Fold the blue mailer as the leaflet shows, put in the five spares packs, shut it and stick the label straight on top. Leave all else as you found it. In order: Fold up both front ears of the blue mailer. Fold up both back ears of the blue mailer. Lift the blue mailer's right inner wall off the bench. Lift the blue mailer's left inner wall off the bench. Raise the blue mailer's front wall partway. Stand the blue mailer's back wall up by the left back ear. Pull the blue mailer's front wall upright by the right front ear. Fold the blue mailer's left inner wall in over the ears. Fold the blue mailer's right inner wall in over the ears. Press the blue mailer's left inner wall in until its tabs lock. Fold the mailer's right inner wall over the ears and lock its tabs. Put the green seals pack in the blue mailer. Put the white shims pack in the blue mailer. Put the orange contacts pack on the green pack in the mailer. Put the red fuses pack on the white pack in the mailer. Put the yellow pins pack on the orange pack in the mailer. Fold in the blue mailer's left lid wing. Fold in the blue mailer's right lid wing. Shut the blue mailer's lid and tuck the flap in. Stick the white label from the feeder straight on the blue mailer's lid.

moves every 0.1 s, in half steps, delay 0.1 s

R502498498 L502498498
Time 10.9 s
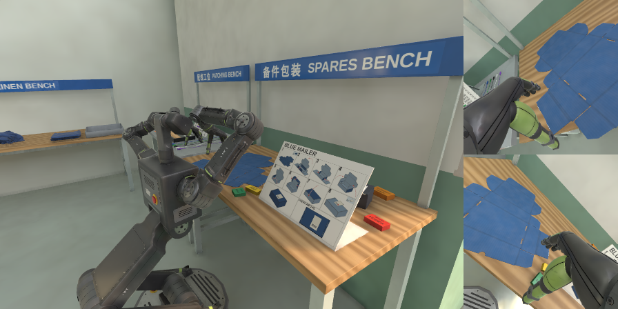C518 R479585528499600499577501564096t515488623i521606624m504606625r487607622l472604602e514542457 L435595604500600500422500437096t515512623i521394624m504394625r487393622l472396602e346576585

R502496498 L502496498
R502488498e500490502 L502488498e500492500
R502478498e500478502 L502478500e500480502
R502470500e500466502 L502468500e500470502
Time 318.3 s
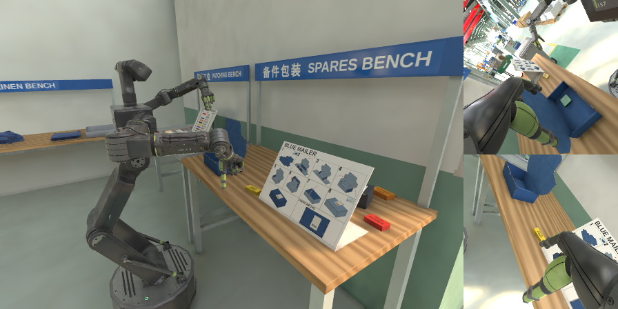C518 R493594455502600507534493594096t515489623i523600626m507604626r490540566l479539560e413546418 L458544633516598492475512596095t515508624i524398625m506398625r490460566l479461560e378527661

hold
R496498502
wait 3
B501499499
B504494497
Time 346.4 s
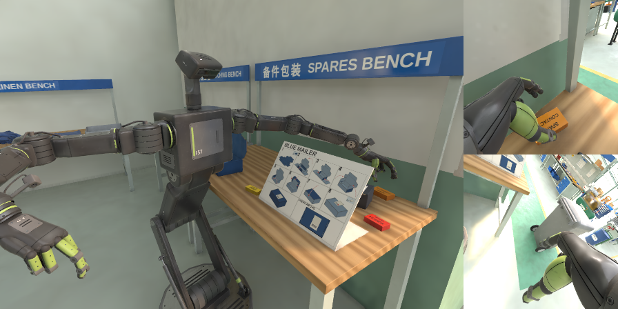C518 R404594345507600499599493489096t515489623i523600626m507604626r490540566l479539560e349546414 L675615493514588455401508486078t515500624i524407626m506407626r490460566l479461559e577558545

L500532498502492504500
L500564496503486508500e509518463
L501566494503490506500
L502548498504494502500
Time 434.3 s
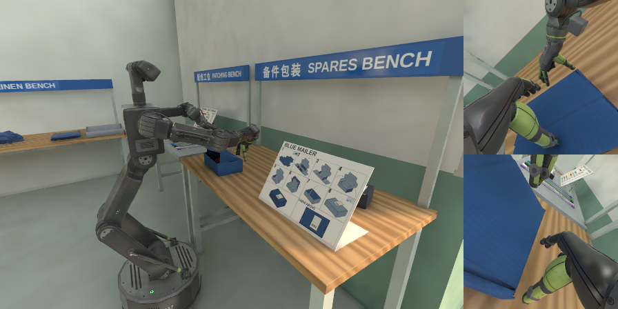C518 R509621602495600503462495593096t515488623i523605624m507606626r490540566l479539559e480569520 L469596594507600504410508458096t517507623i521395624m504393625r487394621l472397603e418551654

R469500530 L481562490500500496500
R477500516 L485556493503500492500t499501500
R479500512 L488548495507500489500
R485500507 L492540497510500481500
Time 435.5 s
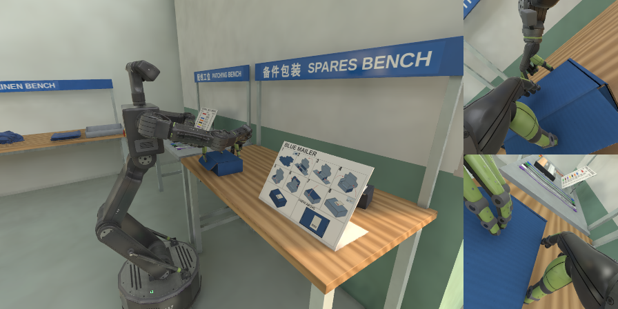C518 R502622609495600504463495593096t515488623i523605624m507606626r490540566l479539559e479570522 L466615592533593515416536461096t515508623i521395624m504393625r487394621l472397603e420564649

hold
hold
R500498498
hold
hold
hold
Lt501500500
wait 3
Lt501501500
hold
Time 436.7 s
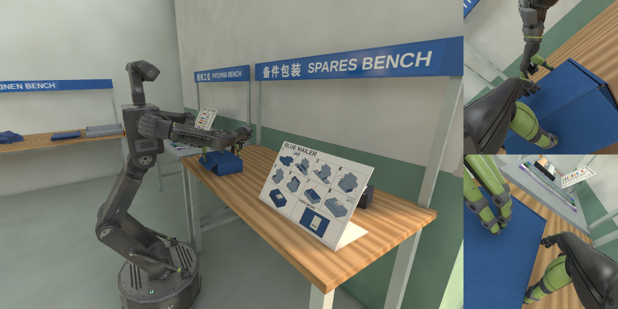C518 R502622609495600504463495593096t515488623i523605624m507606626r490540566l479539559e479570522 L466615592533593515415536461096t516508623i521395624m504393625r487394621l472397603e420564649

hold
Lt502500500
hold
hold
hold
hold
R498498500
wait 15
Lt501500500
hold
hold
hold
L502504502
hold
hold
hold
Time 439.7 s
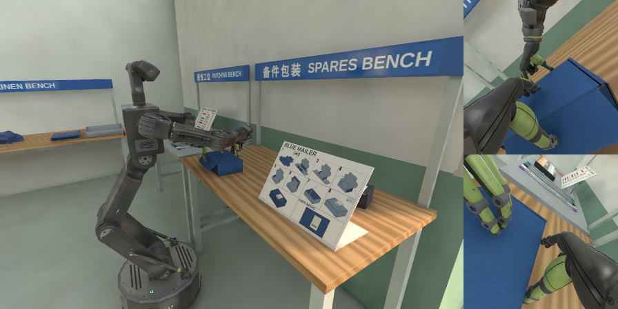C518 R502622609495600504463495593096t515488623i523605624m507606626r490540566l479539559e479570522 L466615592533593515415536461096t516508622i521395624m504393625r487394621l472397603e420564649

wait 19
L498496500495500512500
L494490497490500523500
L483492492493500515500
L469498487500500502500
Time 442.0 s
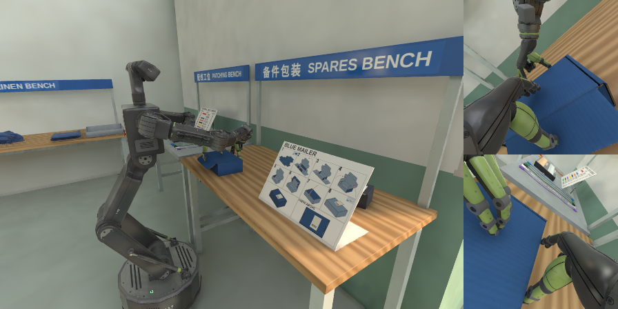C518 R503622609495600504463495593096t515488623i523605624m507606626r490540566l479539559e480570522 L464615591522597510412525459096t516508623i521395624m504393625r487394621l472397603e419563651

L460506480505500492500e512510479
L460508480507498487500
L471504487510500481500
L486500495508500483500
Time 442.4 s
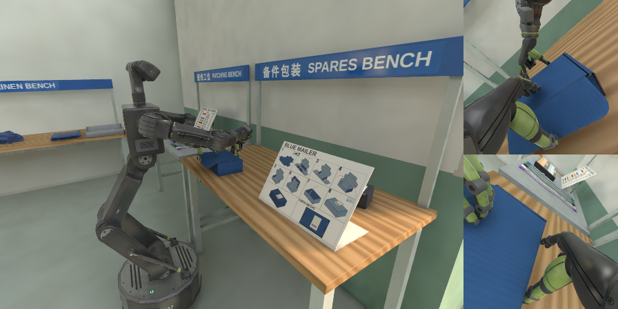C518 R502622609495600504463495593096t515488623i523605624m507606626r490540566l479539559e480570522 L457616588529595514414532460096t517508623i521395624m504393625r487394621l472397603e421565647

L500488500503500494500t499500500
L508478503497500508500
L510472505493500515500t499500500
L508474505491500515500
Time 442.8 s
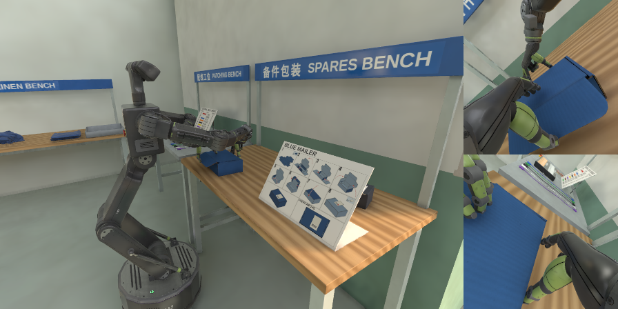C518 R503622609495600504463495593096t515488623i523605624m507606626r490540566l479539559e479570522 L458612588529595513414531460096t516509622i521395624m504393625r487394621l472397603e421564647

L504482502495500510500
hold
L498498500
hold
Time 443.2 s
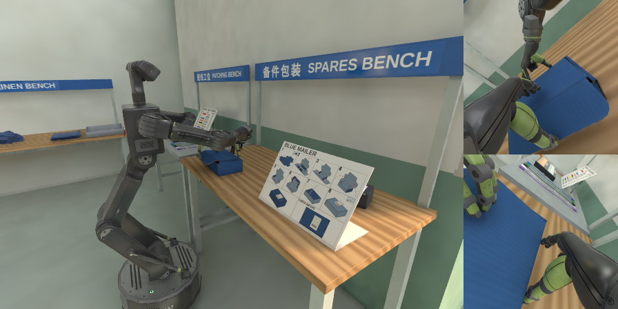C518 R503622609495600504463495593096t515488623i523605624m507606626r490540566l479539559e479570522 L459610589524596511413527460096t516509622i521395624m504393625r487394621l472397603e420563649

hold
hold
hold
L498500500
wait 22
Lt499499500
hold
hold
hold
hold
hold
hold
hold
hold
Lt500500501
hold
hold
hold
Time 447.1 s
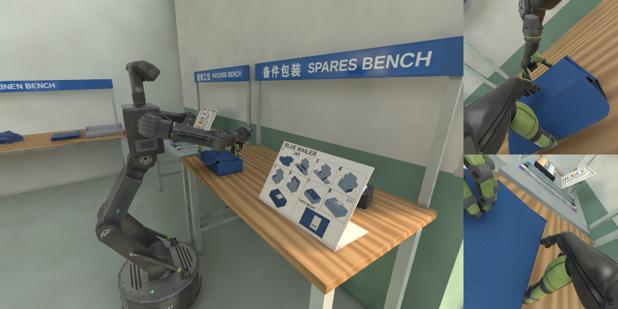C518 R503622609495600504463495593096t515488623i523605624m507606626r490540566l479539559e479570522 L459611589524596511413527460096t515508623i521395624m504393625r487394621l472397603e420563649

Lt500500499
hold
hold
Lt501500500
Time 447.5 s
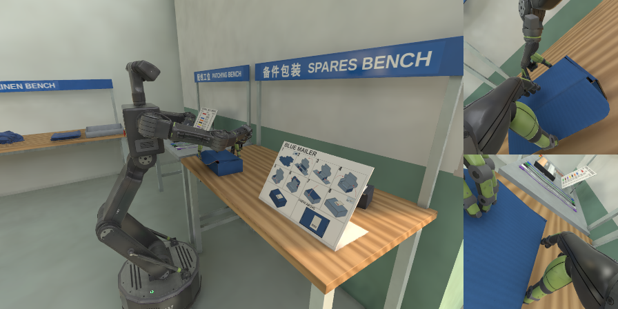C518 R503622609495600504463495593096t515488623i523605624m507606626r490540566l479539559e479570522 L459611589524596511413527460096t516508622i521395624m504393625r487394621l472397603e420563649

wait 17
L496500500
L494498497
L494498497
hold
hold
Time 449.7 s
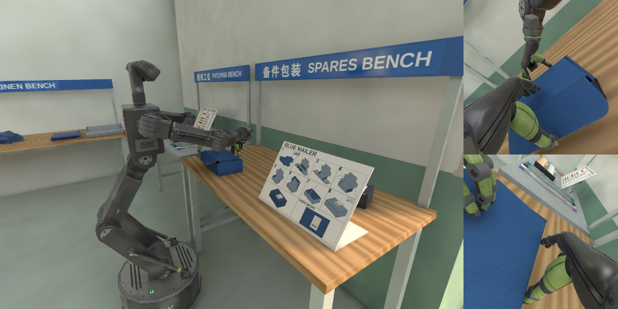C518 R503622609495600504463495593096t515488623i523605624m507606626r490540566l479539559e479570522 L458611588524596511413527460096t516508623i521395624m504393625r487394621l472397603e420563649

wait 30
Lt499500500
hold
hold
hold
hold
hold
hold
hold
hold
hold
Lt501500500
hold
hold
hold
hold
hold
hold
hold
hold
hold
hold
hold
hold
hold
hold
hold
hold
hold
Lt499500500
hold
hold
hold
hold
hold
Lt501500500
hold
hold
hold
hold
hold
hold
hold
hold
hold
hold
hold
hold
hold
hold
hold
hold
L487504493502500496500
L477510490503500494500e507508485
L487516493505500490500t499500500
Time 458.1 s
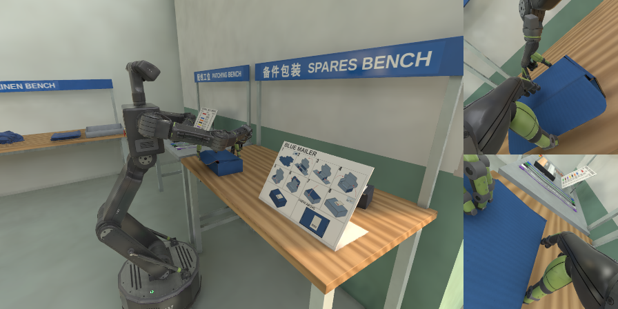C518 R503622609495600504463495593096t515488623i523605624m507606626r490540566l479539559e479570522 L456612587526596512413529460096t516508623i521394624m504393625r487394621l472397603e421564647

L502516500505500490500t499503501
L510504505503500494500t499504500
L513488507m500501500
L515478509
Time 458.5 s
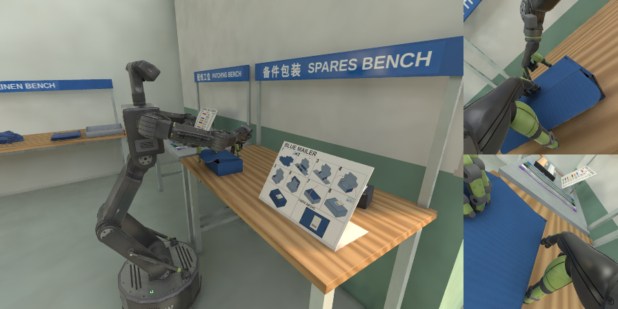C518 R503622609495600504463495593096t515488623i523605624m507606626r490540566l479539559e480570522 L457613588531594514415534461096t515513623i521394624m504393625r487394621l472397603e422565646

L513478507500500498500t500498501
L513482507502500496500
Ri501501500 L511486507503500494500t500496502
L507492507t500495502
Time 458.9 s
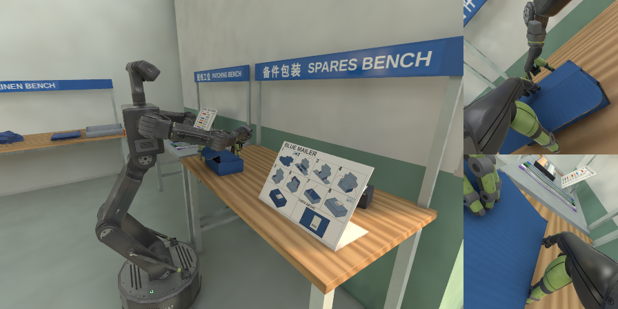C518 R503622609495600504463495593096t514488623i523605624m507606626r490540566l479539559e479570522 L461609589533593515415536461096t515516622i521394624m504394625r487394621l472397603e421562648

L504496504t500493502
Rt501499500 L502498502
Rt502499500i502501500 Lt500492502
Lt500491503
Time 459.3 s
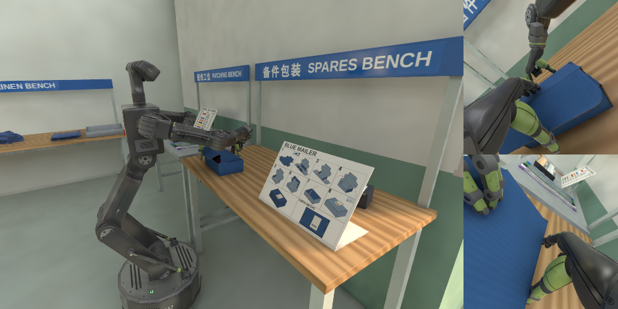C518 R503622609495600504463495593096t514488623i523606624m507606626r490540566l479539559e479570522 L461609590533593515415536461096t515516621i521394624m504394625r487394621l472397603e421562648

Lt500491503
Lt500490503
Ri503501500 Lt500492502
Rt503500500 Lt500494502
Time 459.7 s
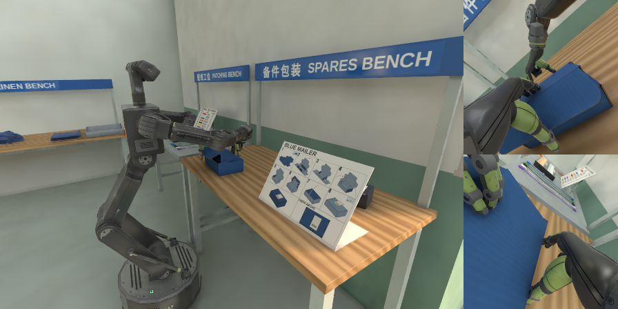C518 R503622609495600504463495593096t514488623i523606624m507606626r490540566l479539559e479570522 L461609590533593515415537461096t515514621i521394624m504393625r487394621l472397603e421562648

Lt500496502m500501501
Lt500498501
Rt503500501 Lt499499500
Rt504500501 Lt499500499
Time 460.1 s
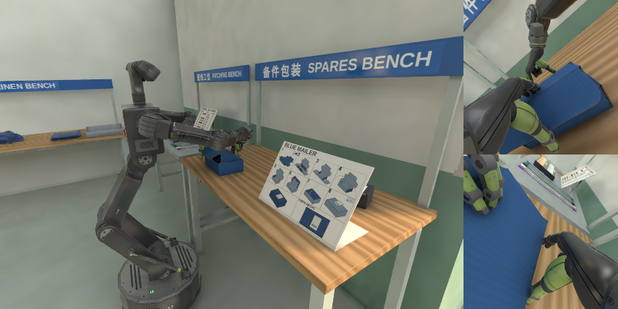C518 R503622609495600504463495593096t515488623i524606624m507606626r490540566l479539559e480570522 L461609590533593515415537461096t515516621i521394624m504393626r487394621l472397603e421562648

Rt503500501 L504498502t499500500
L513496509500498500500t500498501
L523492514e495486510
L523492514e495486510
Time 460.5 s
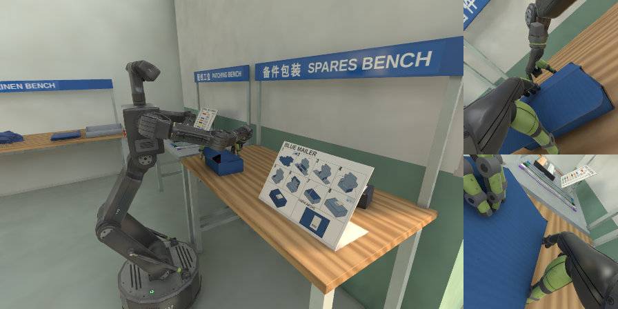C518 R503622609495600504463495593096t515488623i524606624m507606626r490540566l479539559e479570522 L463608591533593515415536461096t514523618i521394624m504394626r487394621l472397603e421560649

L521494512502498498500e497490508
L517498511502500496500m500501500e498492504
Rt503499500 L515500511
hold
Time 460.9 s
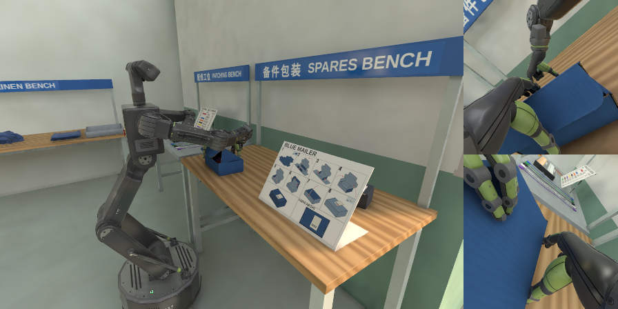C518 R503622609495600504463495593096t515488623i523606624m507606626r490540566l479539559e479570522 L467607592535592516416538462096t515522618i521393624m504393625r487394621l472397603e421559650

Rt503499500 L504500504500498500500
Rt503499500 Lt499494502m500502500
hold
L504500504i499502500
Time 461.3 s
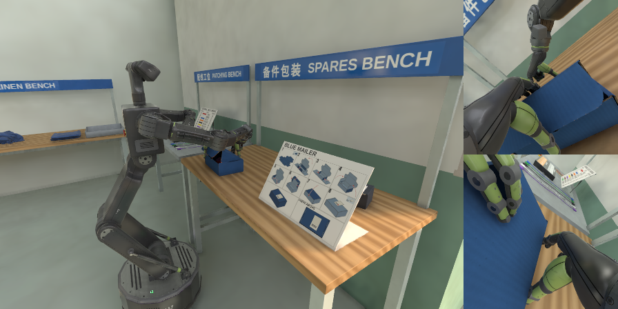C518 R503622609495600504463495593096t515488623i523606624m507606626r490540566l479539559e479570522 L467607593535592517416539461096t514523617i521393624m504392625r487394621l472397603e421559650

L511498509502500496500t499493503m500503501
Ri503501500 L521496512503500494500
L525498514500498500500i500502501
L525502516495498508500i500503502
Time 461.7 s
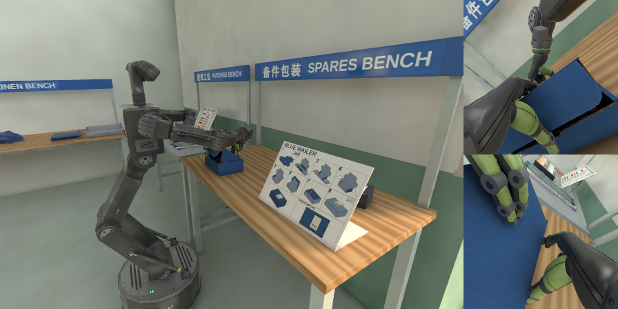C518 R503622609495600504463495593096t515488623i524606624m507606626r490540566l479539559e480570522 L470607594537591518417541462096t514521618i520394623m504394625r487394621l472397603e420558650

L521504514495500512500i500505502
L517504511495500512500i500507502
L515506509493500511500
L513506509493500509500i500507502
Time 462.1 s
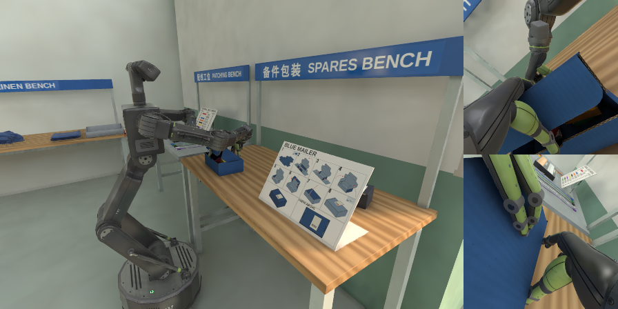C518 R503622609495600504463495593096t515487623i524606624m507606626r490540566l479539559e480570522 L475607596531594515415534460096t514520618i521396625m504394625r487394621l472397603e419557652

L506506504
L500504502i501507502
Rt502500500 Li501508502
hold
Rt502501500 L498504502499500506500i500508502
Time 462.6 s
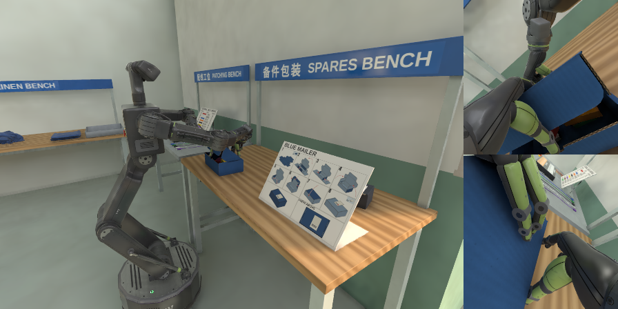C518 R503622609495600504463495593096t516487623i524606624m507606626r490540566l479539559e480570522 L476608597529595513414532459096t514520618i521397625m504395625r487394621l472397603e418557653

L502508502497500510500i500509502m500500501e500492502
Rt503501500i502502499 L506510504495500514500m500499500
Rt502501500 L506512504493500515500i500510502
Ri501502499 L504510504493500515500i500509502
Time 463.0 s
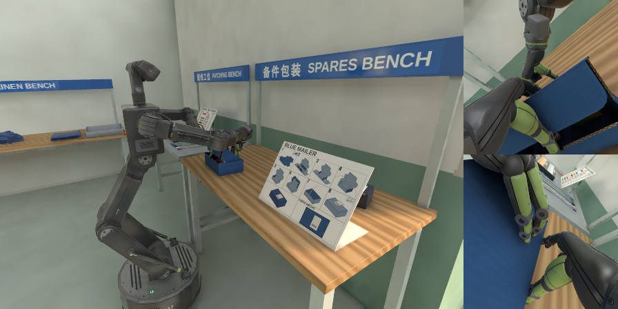C518 R503622609495600504463495593096t516487622i524605624m507606626r490540566l479539559e480570522 L477609597523597510412525459096t514520618i521401626m504394626r487394621l472397603e418556653

Rt502501501 L502508502493500515500i500509502
L502510502493500515500i500510503
L502514504492500517500i500510502
L502518504492500517500i500510502
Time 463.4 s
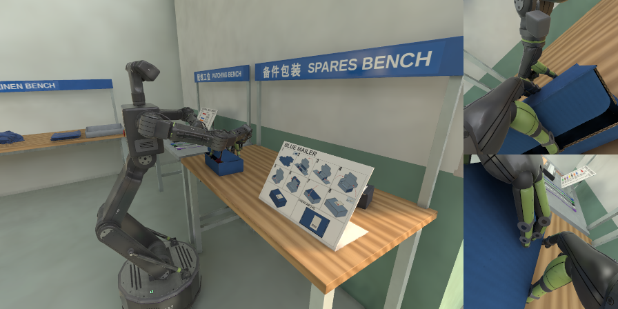C518 R503621609495600504463495593096t515489623i523605625m507606626r490540566l479539559e479570522 L477609597517598507411518458096t513520618i521398625m504394626r487394621l472397603e418556654

L502520504495500516500i500510502
Ri503504499 L500522504497500516500
Rt504498499 Lt501495502i501509502
Li501508502
